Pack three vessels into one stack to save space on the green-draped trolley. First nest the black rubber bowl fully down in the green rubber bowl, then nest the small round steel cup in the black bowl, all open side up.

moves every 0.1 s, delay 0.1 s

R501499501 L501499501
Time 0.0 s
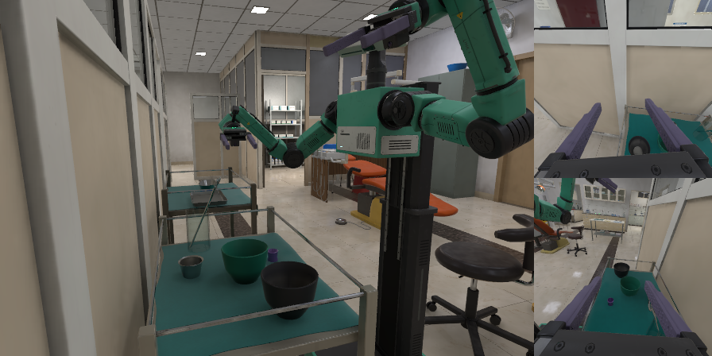C510 R479515498528530409404500471080e528529571 L532466385419543459452494588080e617502404

R501501501 L501501501
R501507501e500507500 L501506501e500507500
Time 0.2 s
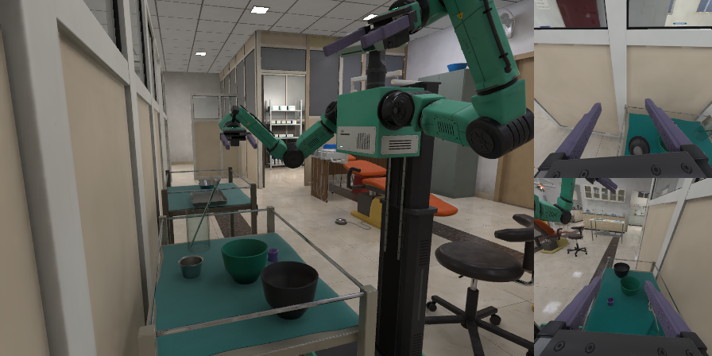C510 R480515498528530409404500471080e528529571 L532466385419543459452494588080e617502404

R501514501e499514499 L501513501e500514500
R500519501e500519499 L501519501e500520500
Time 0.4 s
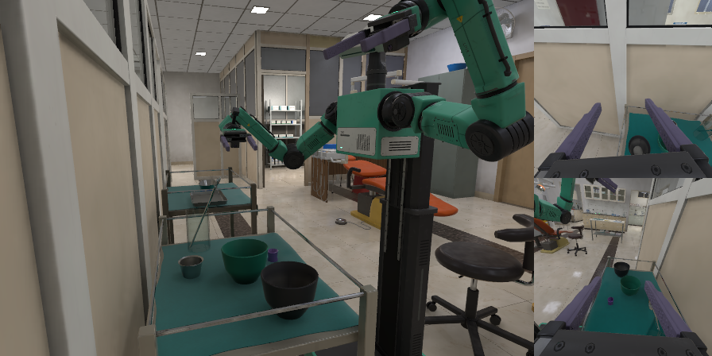C510 R480517498528530409404500471080e528530572 L532468385419543459452494588080e617503404

R500523501e501521500 L501524501e500524501
R501524501e501522500 L501524501e500524501
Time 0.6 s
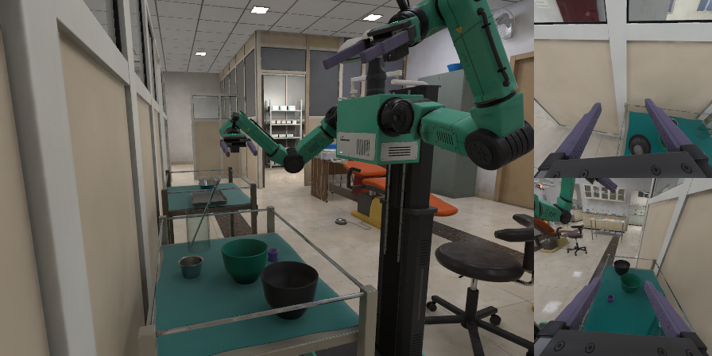C510 R479522498528530409404500471080e528534571 L532473385419543459452494588080e617508404

R501521501e500521500 L501520502e500521500
R501520501e500520500 L501520502e500520500
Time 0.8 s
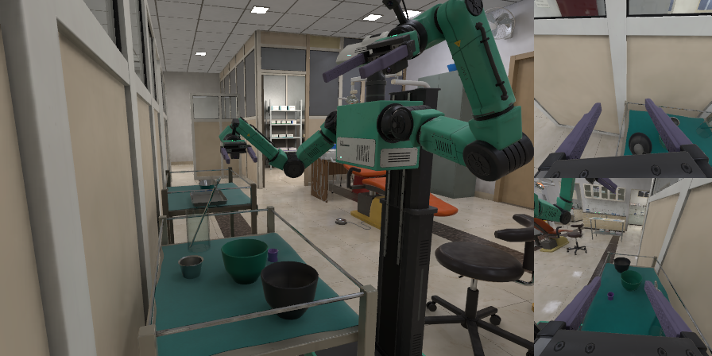C510 R479527498528530409404500471080e528539571 L532479385419543459452494588080e617513404

R501519501e499519500 L501518501e500519500
R501518501e499519499 L501518501e500518500
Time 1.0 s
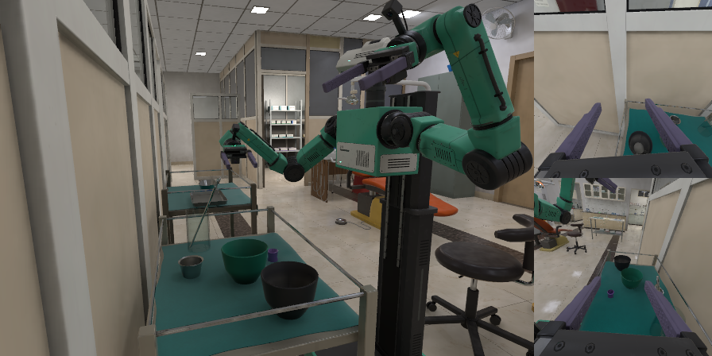C510 R479533498528530409404500471080e528546572 L532484385419543459452494588080e617520404

R501518501e499519499 L501518501e500518500
R501518501e499519500 L501518501e500518500
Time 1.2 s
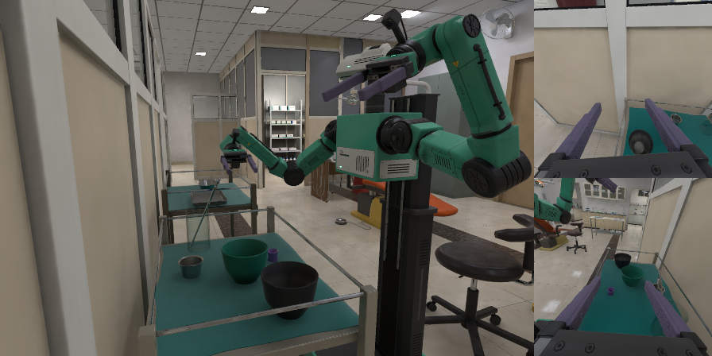C510 R479536498528530409404500471080e528548571 L532487385419543459452494588080e617522404

R501519501e500520500 L501519501e500520500
R501519501e500520499 L501519501e500520500
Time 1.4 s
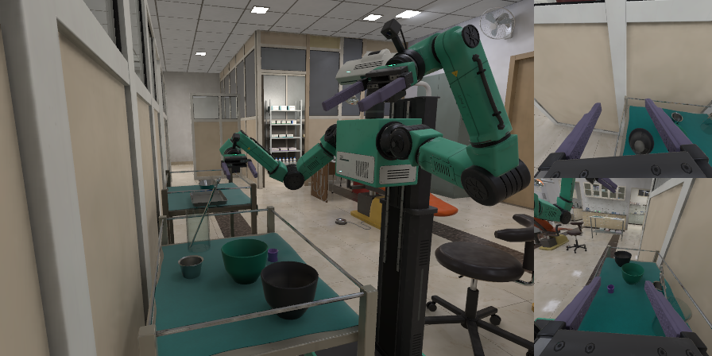C510 R479540498528530409404500471080e528552572 L532492385419543459452494588080e617526404

R501518501e499519499 L501518501e500519500
R501515501e498518500 L501515501e500516499
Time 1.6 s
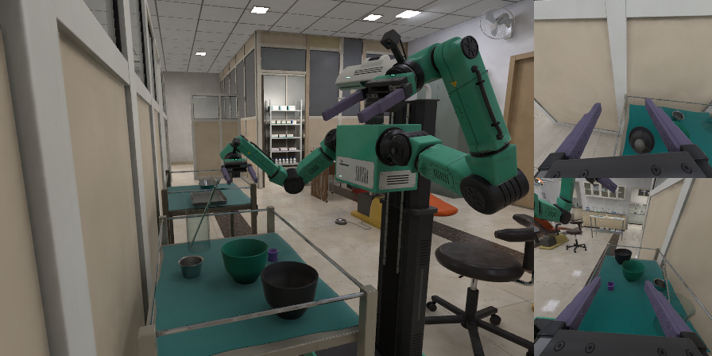C510 R480546498528530409404500471080e528559571 L532497385419543459452494588080e617533404

R501510501e497515500 L501510501e500510498
R501504501
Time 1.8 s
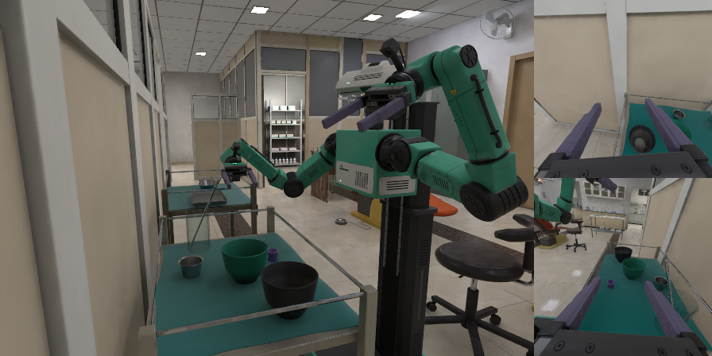C510 R480548498528530409404500471080e528561571 L532499385419543459453494588080e617535404

hold
hold
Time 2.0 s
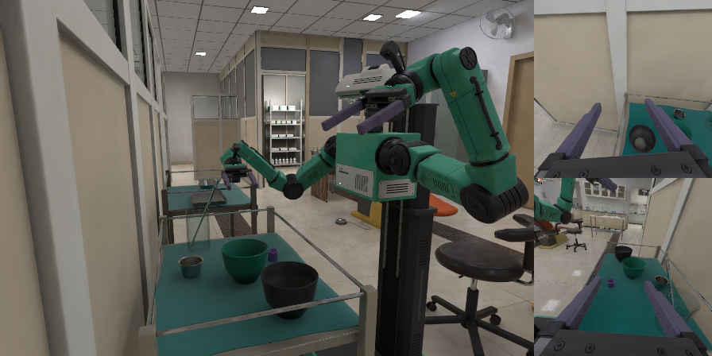C510 R480548498528530409404500471080e528563572 L532500385419543459452494588080e617535403

hold
hold
L499507501501500499497
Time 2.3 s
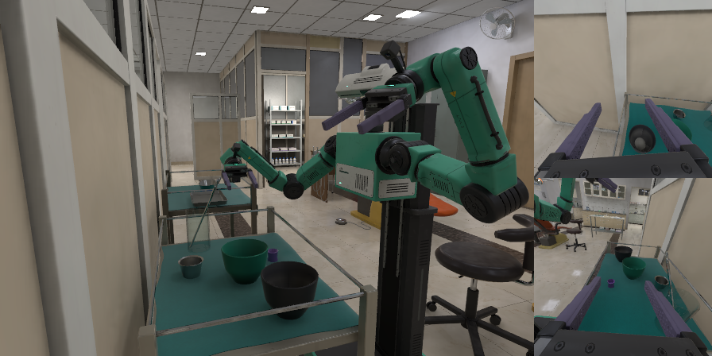C510 R480548498528530409404500471080e528563572 L532500385419543459452494588080e617535404

L497516501502501498490
L494529501503501497500
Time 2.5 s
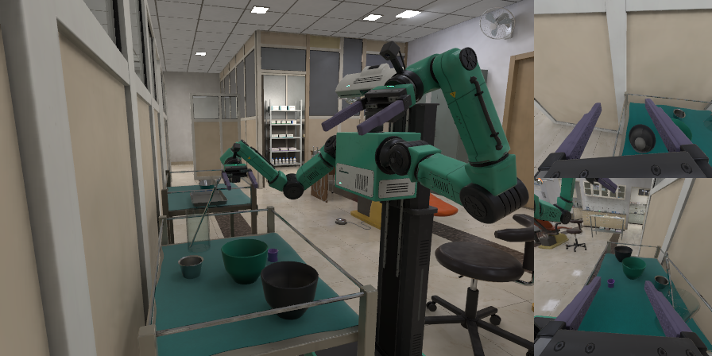C510 R480548498528530409404500471080e528563572 L531501385420543459452494588080e617536404

L492540501504501495492
L491546501505502494500
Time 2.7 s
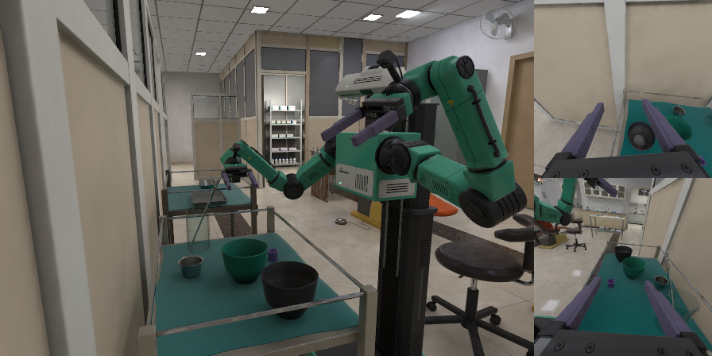C510 R480548498528530409404500471080e528563572 L530509385421547462453493588062e617542406

L491548501505502494491
L491549502505502494500
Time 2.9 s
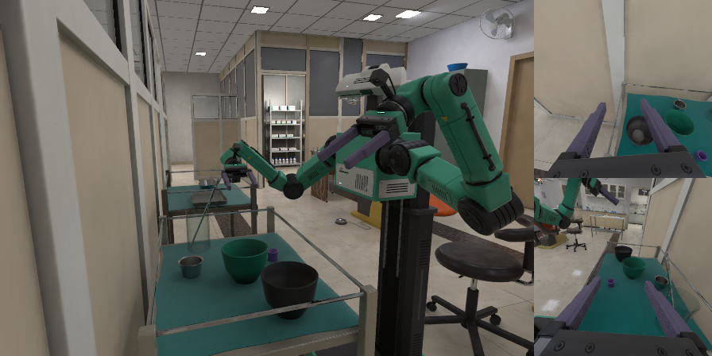C510 R480548498528530409404500471080e528563572 L527520385422552465454492588053e618546408

L492549502506502493492
L492549502506502493500
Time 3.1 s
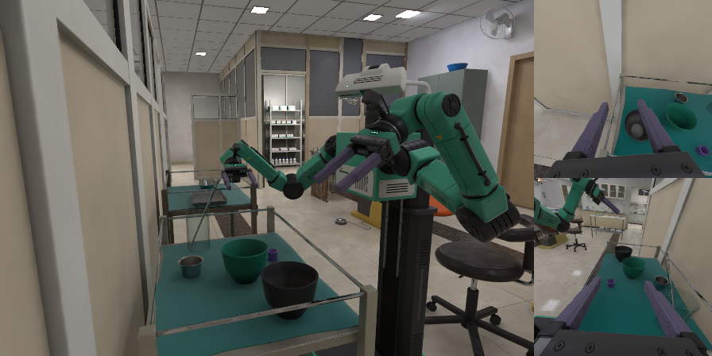C510 R480548498528530409404500471080e528563572 L526528385424556467455491589053e619548409

L492549502506502494492
L493547502505502494500
